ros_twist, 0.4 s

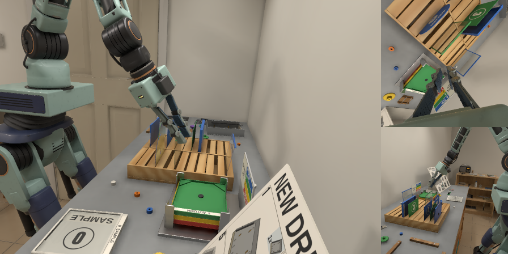R 537 -153 973, 49 24 -84, 35 83 44, 17. Base. Camera 628 -742 1178, -11 95 -29, 99 14 7

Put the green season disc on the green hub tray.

twist: {linear: {x: -0.098, y: 0.200, z: 0.034}, angular: {x: -0.48, y: 0.08, z: 1.43}}
gripper: {position: 0.017}
cmd_vel: {linear: {x: 0.000, y: 0.000}, angular: {z: 0.000}}
